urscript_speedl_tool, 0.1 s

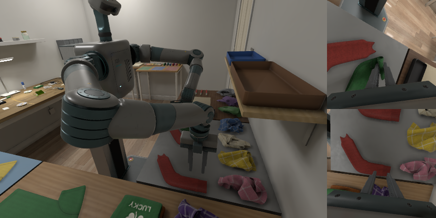R 109 517 456, 0 100 1, 96 0 -28, 38. L 95 588 926, -10 93 35, -25 -37 90, 16. Camera 1377, -2 46 89, 100 5 0

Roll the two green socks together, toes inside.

speedl(in_tool([-0.003, 0.000, 0.001, 0.00, 0.00, 0.00]), a=5) # right
rq_move(179) # right
speedl(in_tool([0.001, -0.015, -0.014, -0.50, 0.03, -0.05]), a=5) # left
rq_move(223) # left
